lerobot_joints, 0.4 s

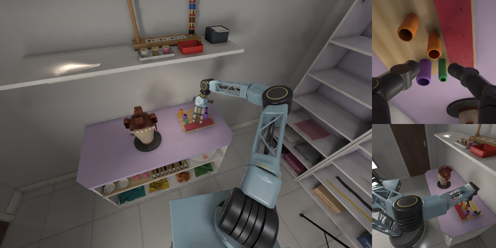R joints 42 77 68 80 -59 62 -144, 855 -23 125, 4 26 -97, -99 14 -1, 42, tips 0 -34 176, 30 121 160, 0 32 178, -30 125 157. Torso joints 548. Base. Camera 18 191 938, 66 -10 -74, -15 -99 0
{"j1.pos": 42.0, "j2.pos": 76.6, "j3.pos": 67.9, "j4.pos": 80.4, "j5.pos": -59.4, "j6.pos": 61.6, "j7.pos": -144.4, "grip.pos": 27, "thumb_x.pos": 0.0, "thumb_y.pos": -33.6, "thumb_z.pos": 175.9, "index_x.pos": 30.3, "index_y.pos": 121.2, "index_z.pos": 160.1, "middle_x.pos": 0.0, "middle_y.pos": 31.5, "middle_z.pos": 178.2, "ring_x.pos": -30.3, "ring_y.pos": 124.5, "ring_z.pos": 157.1, "t1.pos": 548.3, "forward.pos": 0.0, "left.pos": 0.0, "turn_left.pos": 0.0}

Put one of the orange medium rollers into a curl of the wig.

{"j1.pos": 41.6, "j2.pos": 77.9, "j3.pos": 66.7, "j4.pos": 80.1, "j5.pos": -60.0, "j6.pos": 60.2, "j7.pos": -144.7, "grip.pos": 28, "thumb_x.pos": 0.0, "thumb_y.pos": -33.1, "thumb_z.pos": 175.9, "index_x.pos": 30.3, "index_y.pos": 125.1, "index_z.pos": 156.2, "middle_x.pos": 0.0, "middle_y.pos": 31.6, "middle_z.pos": 178.2, "ring_x.pos": -30.3, "ring_y.pos": 124.0, "ring_z.pos": 157.7, "t1.pos": 548.2, "forward.pos": 0.1, "left.pos": 0.0, "turn_left.pos": 0.0}
